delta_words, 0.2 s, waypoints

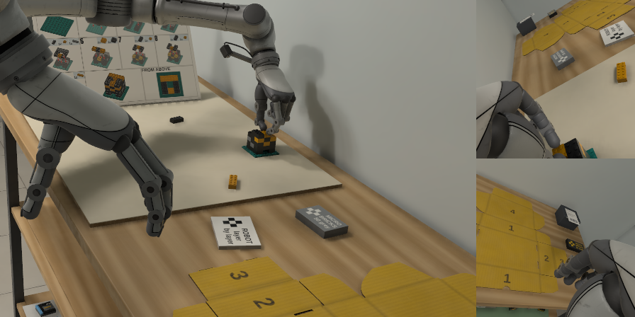R -117 318 599, 0 100 0, 100 0 -2, 104, tips 9 -10 133, 25 112 135, 7 113 135, -11 113 131. L 107 536 1431, -5 99 -11, -53 6 84, 2, tips 18 -38 122, 19 -64 124, 7 -49 67, -11 -47 60. Base. Camera 598, 3 39 92, 100 -8 0

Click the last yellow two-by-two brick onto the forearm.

R right 0 tipaway 0 L down 3 close 2t500486495i502515492m500500502r500501501 B500500500
